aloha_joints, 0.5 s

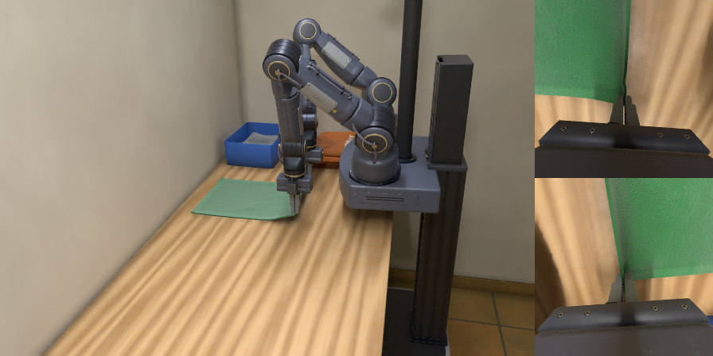R joints -13 52 4 130 -83 23 12, 310 -97 48, 1 0 -100, 100 -6 1, 3. L joints -1 48 3 132 -88 22 -2, 313 159 48, 0 0 -100, -100 6 0, 3. Torso joints 575. Base. Camera 47 1543 809, 23 -88 -41, -97 -23 -5
[-0.017, 0.832, 0.046, 2.309, -1.541, 0.384, -0.042, 0.02, -0.223, 0.915, 0.068, 2.262, -1.445, 0.398, 0.208, 0.03, 0.575, 0.000, 0.000, 0.000]

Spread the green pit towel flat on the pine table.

[0.013, 0.945, 0.026, 2.320, -1.833, 0.386, 0.230, 0.04, -0.248, 1.023, 0.014, 2.273, -1.712, 0.345, 0.487, 0.05, 0.575, 0.000, 0.000, 0.000]
